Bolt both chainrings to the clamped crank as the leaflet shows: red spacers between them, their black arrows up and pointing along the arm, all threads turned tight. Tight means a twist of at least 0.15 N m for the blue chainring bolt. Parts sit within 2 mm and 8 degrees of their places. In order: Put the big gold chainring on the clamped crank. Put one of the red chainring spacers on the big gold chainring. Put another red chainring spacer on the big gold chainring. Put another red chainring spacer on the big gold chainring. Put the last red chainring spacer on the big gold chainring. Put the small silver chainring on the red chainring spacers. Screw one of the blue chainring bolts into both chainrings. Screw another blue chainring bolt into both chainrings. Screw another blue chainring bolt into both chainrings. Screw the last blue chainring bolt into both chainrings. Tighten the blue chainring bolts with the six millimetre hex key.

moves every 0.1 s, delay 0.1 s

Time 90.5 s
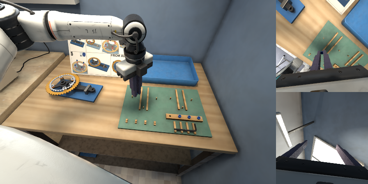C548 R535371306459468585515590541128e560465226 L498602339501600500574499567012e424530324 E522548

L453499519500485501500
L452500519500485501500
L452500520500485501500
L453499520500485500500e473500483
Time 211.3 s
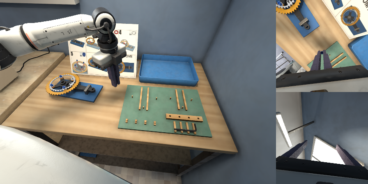C548 R535371306459468585515590541128e560465226 L474602354501600500559500580010e408541318 E522548

L452500517500486501500e476496484
L452499517500486500500
L453499517501486500500
L452500517501486501500
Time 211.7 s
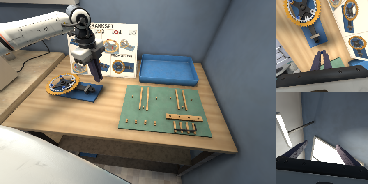C548 R535371306459468585515590541128e560465226 L453601361501600500540500592010e397540311 E522548

L452499517500486501500
L452499517500485501500
L452500518500486501500
L453500517500486500500
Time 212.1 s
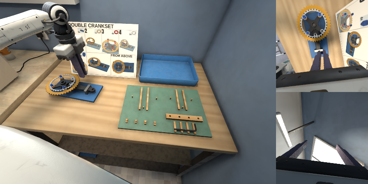C548 R535371306459468585515590541128e560465226 L431601369500600500519500598010e391540306 E522548

L459503514501486500500
L467506512501486501500
L482508507501488501500
L494509503500491501500
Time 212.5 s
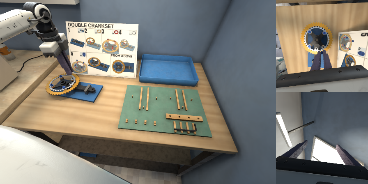C548 R535371306459468585515590541128e560465226 L413602375501600500497500600010e390540304 E522548

L499507500500495501500
L501504500
L500503500
hold
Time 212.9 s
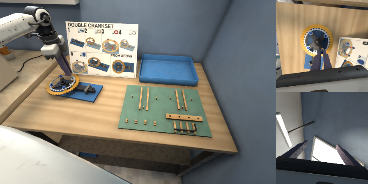C548 R535371306459468585515590541128e560465226 L411605376500600500488500599010e389541304 E522548

hold
hold
L501506501
L502512503
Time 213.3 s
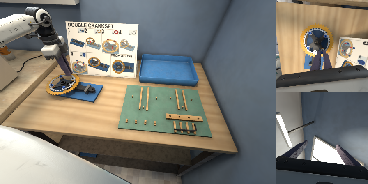C548 R535371306459468585515590541128e560465226 L411606376500600500488500599010e389541304 E522548

L502513502
L500510501
L499507500
L500504500
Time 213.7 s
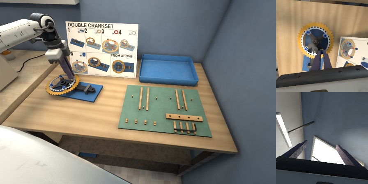C548 R535371306459468585515590541128e560465226 L412611377500600500489500599010e390542305 E522548

L500503500
L501503500
hold
hold
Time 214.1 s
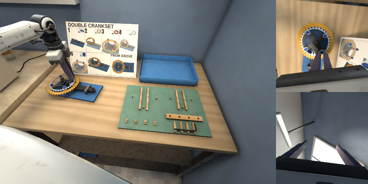C548 R535371306459468585515590541128e560465226 L412612377499600500488500599010e390543305 E522548

hold
L501502500500522499500
L501502500500544499500e500497500
L501502500500552500500
L501502500500553500500
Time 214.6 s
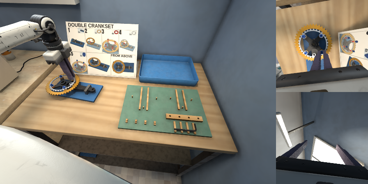C548 R535371306459468585515590541128e560465226 L412612377500600500521500598010e390542305 E522548

L501502501500553500500
L501502501500552500500
L501502501500552500500
L501502501500553500500
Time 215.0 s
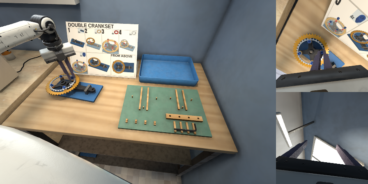C548 R535371306459468585515590541128e559465226 L412612377500600500585500553010e390542305 E522548

L502502501500553500500
L502502501500553500500
L502502501500553500500
L502502501500552499500e500497501
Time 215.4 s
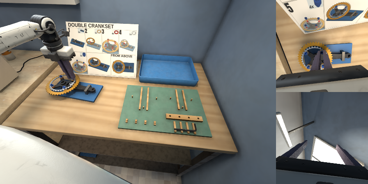C548 R535371306459468585515590541128e560465226 L412612377499600500597501476010e390543305 E522548

L502502501500552499500
L503502501500553500500
L503502501500553500500
L503502501499553500500
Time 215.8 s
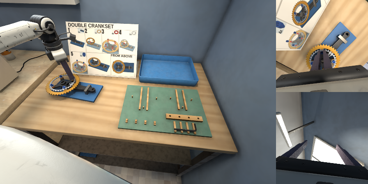C548 R535371306459468585515590541128e559465226 L411612377499600500550501414010e390542305 E522548

L503502500499553499500
L503502500500553499500
L503502500500553499500
L503502500499553500500
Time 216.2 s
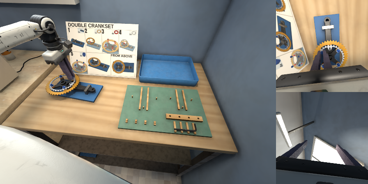C548 R535371306459468585515590541128e559465226 L411612377500600501473500404010e390542305 E522548

L503502500499553500500
L503502499500553500500e500497500
L503502499500553500500
L502502499499549500510
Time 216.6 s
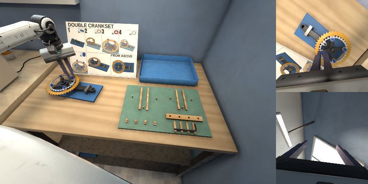C548 R535371306459468585515590541128e559465226 L411612377500600500417500444010e390542305 E522548

L502502499499530500509
L502502499499510500500
hold
hold
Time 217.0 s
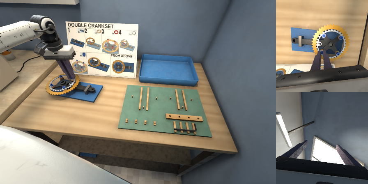C548 R535371306459468585515590541128e559465226 L412612377499600501400499497010e390542305 E522548

hold
hold
hold
L500500500500497500500
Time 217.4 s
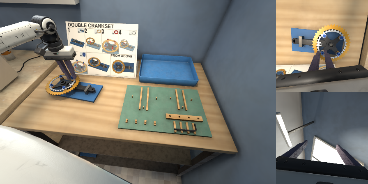C548 R535371306459468585515590541128e559465226 L412613377500600500400500497019e390542305 E522548

L500500500500479499500
L500500500500459499500
L500500500500450500500
L500499500500449500500
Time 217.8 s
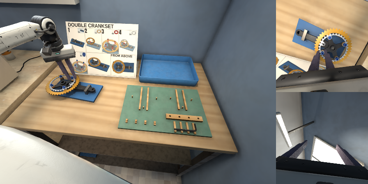C548 R535371306459468585515590541128e559465226 L412613377500600500410500457019e390542305 E522548

L500499500500449500500
L500500500500449500500
L500500500500449500500
L500500500500449500500e500497500
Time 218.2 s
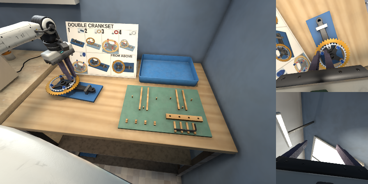C548 R535371306459468585515590541128e559465226 L412613377500600500467500406019e390543305 E522548

L500500500500449500500
L500500500501449500500
L500500500501449500500
L500500500500449499500
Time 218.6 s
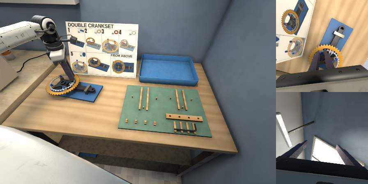C548 R535371306459468585515590541128e559465226 L412613377499600500544500410019e390542305 E522548

L500500500500449499500
L500500500500449500500
L500500500500449500500
L500500500500449500500
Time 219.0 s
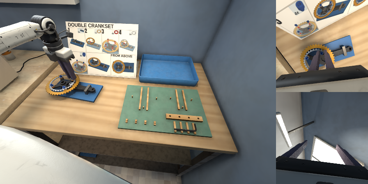C548 R535371306459468585515590541128e559465226 L412613377500600500595500468019e390542305 E522548

L500500500500449500500e500497500
L500500500500449500500
L500500500500449500500
L500500500500449500500
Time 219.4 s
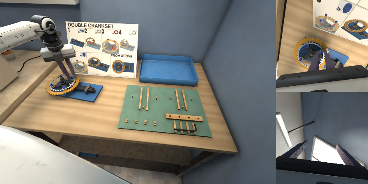C548 R535371306459468585515590541128e559465226 L412613377500600500590500545019e390542305 E522548

L500500500500449500500
L500500500500449500500
L500500500500449500500
L500500500500450500500
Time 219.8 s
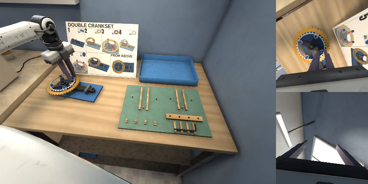C548 R535371306459468585515590541128e559465226 L412613377500600500531500595019e390542305 E522548

L500500500500450500500
L500500500500449500500e500497500
Re503501502 L500500500500449500500
L500500500500452500500
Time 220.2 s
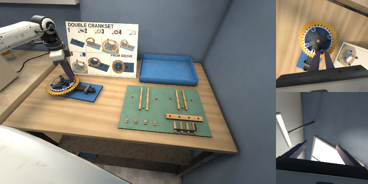C548 R535371306459468585515590541128e559465226 L412613377500600500455500590019e390542305 E522548

L500501500500471500500
L500500500500490500500
hold
L500500500500500500487
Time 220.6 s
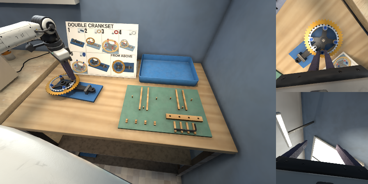C548 R535371306459468585515590541128e560465227 L412613377500600500426500567019e390542305 E522548

hold
hold
L501500499
hold
hold
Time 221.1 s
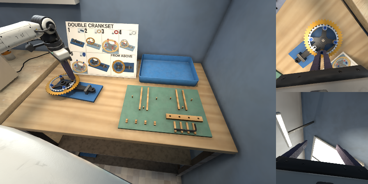C548 R535371306459468585515590541128e560465226 L412613377500600500426499568012e390542305 E522548

L501500499500522500500
L501500499500544500500
L501500499499551500500
L501500499499552500500
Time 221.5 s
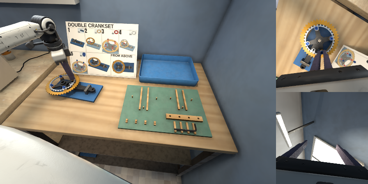C548 R535371306459468585515590541128e560465226 L412613377500600500461500592012e390542305 E522548

L501500500500552500500
L500500500500551500500
L500500500500551500500
L500500500500551500500e500497500
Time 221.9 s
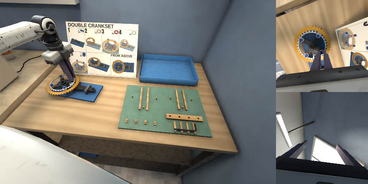C548 R535371306459468585515590541128e560465227 L412613377500600500538500592012e390543305 E522548

L501500501500551500500
L501500501500551500500
L501500501500551500500
L501500501500551500500
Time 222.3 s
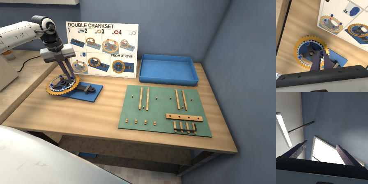C548 R535371306459468585515590541128e560465227 L412613377500600500593500538012e390542305 E522548

L501500501500551500500
L502500502500551500500
L502500502500551500500
L502500502500551499500
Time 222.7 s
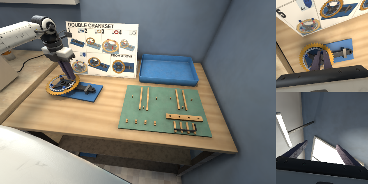C548 R535371306459468585515590541128e560465227 L412613377499600500592501461012e390542305 E522548

L503500501500552499500e500497500
L503500501500552499500
L503500501500551499500
L503500501500551499500
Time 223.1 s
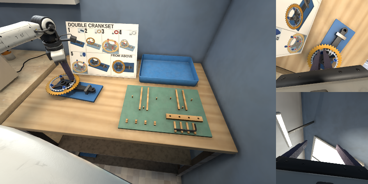C548 R535371306459468585515590541128e560465226 L411613377499600500537500407012e390542305 E522548

L503500501500551499500
L503500500500551500500
L503500500500552500500
L503500500499552499500
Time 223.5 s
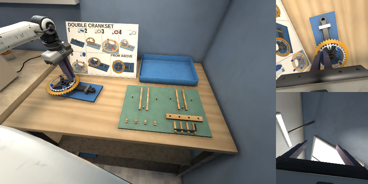C548 R535371306459468585515590541128e560465226 L411613377499600501461500408012e390542305 E522548

L503500499499551499500
L503500499500551500500
L503500499500551500500e500497501
L503500499499548500510
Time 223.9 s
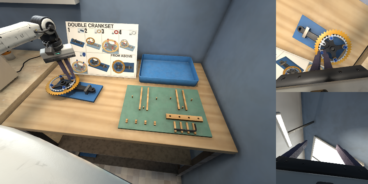C548 R535371306459468585515590541128e560465226 L412613377500600501407500463012e390543305 E522548

L502500499499530500508
hold
L501500499
L500500500500496500500
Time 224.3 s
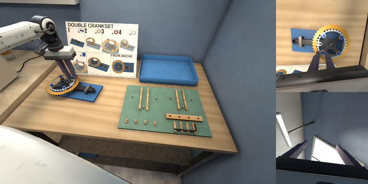C548 R535371306459468585515590541128e560465226 L412613377500600500400500499022e390542305 E522548

L500500500500478500500
L500500500500458500500
L500500500500450500500
L500500500500449499500
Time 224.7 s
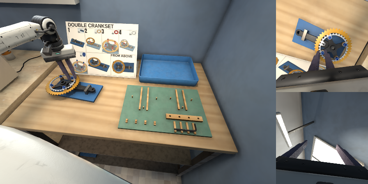C548 R535371306459468585515590541128e560465226 L412613377500600500410500457020e390542305 E522548

L500500500500449499500
L499500500500449500500
L500500500500449500500
L500500500500449500500e500497500
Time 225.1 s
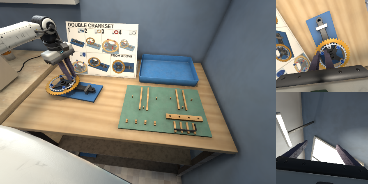C548 R535371306459468585515590541128e560465226 L412613377500600500467500406020e390543305 E522548

L500500500500449500500
L500500500500449500500
L500501500500449500500
L500500500501449500500
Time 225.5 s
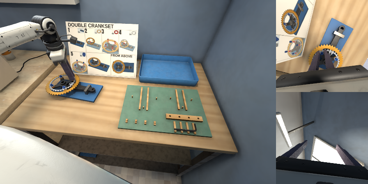C548 R535371306459468585515590541128e560465226 L412613377500600500544500410020e391542305 E522548

L500500500501450500500
L500500500500449500500
L500500500500449500500
L500500500500449500500
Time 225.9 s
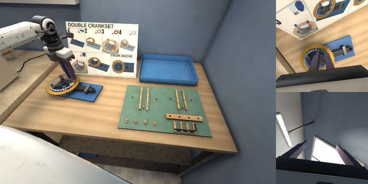C548 R535371306459468585515590541128e560465226 L412613377500600500595500467020e390543305 E522548

L500500500500449500500e499497499
L500500500500449500500
L500499500501449500500
L500500500501449500500
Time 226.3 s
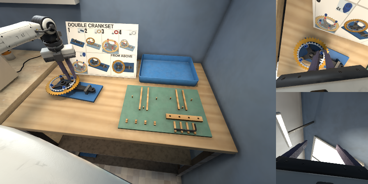C548 R535371306459468585515590541128e560465226 L412613377500600500590500544020e391542305 E522548

L500500500500449500500
L500500500500449499500
L500500500500449500500
L500500500500449500500
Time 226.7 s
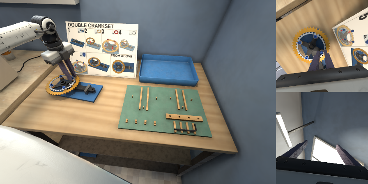C548 R535371306459468585515590541128e560465226 L412613377500600500532500595020e390542305 E522548

L500500500500449500500
L499500500500449500500e500497500
L500500500500449500500
L500500500500453500500
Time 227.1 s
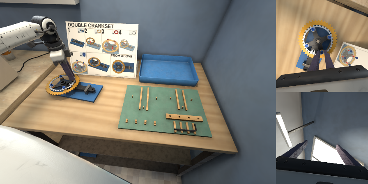C548 R535371306459468585515590541128e560465226 L412613377500600500455500590020e390542305 E522548

L500501499500471500500
L500500500
hold
L500500500500500499487
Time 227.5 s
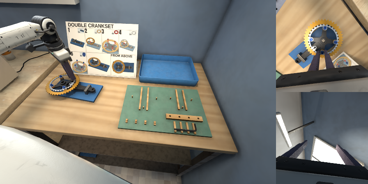C548 R535371306459468585515590541128e560465226 L412613377499600500427499568020e390542305 E522548

hold
L500500500
hold
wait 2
L501500499500522500500
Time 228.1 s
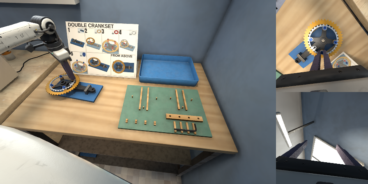C548 R535371306459468585515590541128e560465226 L412613377500600500427500568012e390542305 E522548

L501500499500544501500
L501500499500551501500
L501500500500552500500
L501500500500552500500
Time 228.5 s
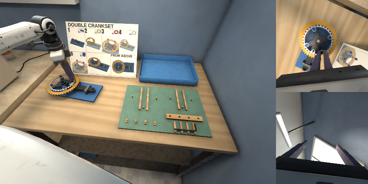C548 R535371306459468585515590541128e560465226 L412613377500600500470499596012e390543305 E522548

L501500500500551500500
L501500500500551500500e501497501
L501500500500551500500
L501500501500551500500
